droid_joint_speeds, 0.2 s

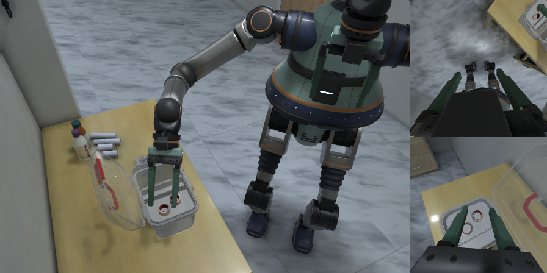R joints 39 49 -28 91 -126 65 6, 604 -331 124, 65 17 -74, 25 -97 0, 47. L joints 137 4 -108 67 138 -98 59, 411 -2 400, 0 0 -100, 0 -100 0, 80. Torso joints 335. Camera 991 -70 784, -68 -25 -69, -35 94 0

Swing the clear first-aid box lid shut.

[0.49, 0.22, -0.03, -0.06, 0.45, 0.72, -0.40, 0.25, 0.00, 0.00, 0.00, 0.00, 0.00, 0.00, 0.00, 0.00, 0.000]
